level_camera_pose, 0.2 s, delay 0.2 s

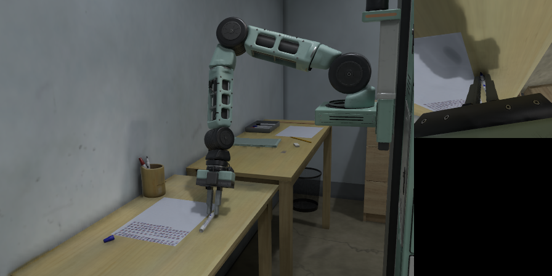R -5 480 1118, -13 91 -40, 95 0 -31, 12. Camera 498, -1 22 98, 100 5 0
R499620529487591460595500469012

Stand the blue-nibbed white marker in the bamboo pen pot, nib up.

R499618530487591460595501469000
